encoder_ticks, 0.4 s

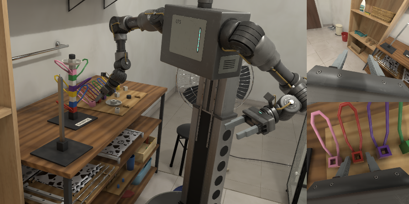R joints 35 82 -120 108 28 -54 -52, 229 -634 37, 37 -50 -79, -81 -59 0, 45. L joints -53 15 62 143 -50 7 -129, 256 417 284, 91 -26 -33, -28 -96 0, 60. Torso joints 830. Base. Camera 1026 981 703, -57 -75 -35, -81 58 8
2441,2984,680,3281,2362,1430,1456,45,1443,2220,2749,3670,1475,2129,581,60,830,0,0,2048

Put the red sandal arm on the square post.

2440,2984,680,3281,2361,1430,1457,8,1443,2220,2749,3670,1475,2129,582,60,830,0,0,2048
